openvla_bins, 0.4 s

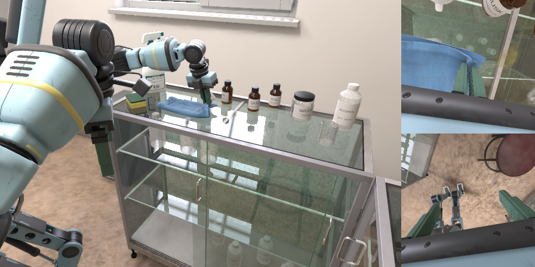R -184 35 548, 0 86 51, 28 49 -83, 110. L 26 -128 1115, 22 80 55, 84 12 -52, 6. Camera 1453, 0 -86 -50

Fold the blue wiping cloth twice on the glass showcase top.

128 128 128 128 128 128 255 131 134 132 128 128 128 16
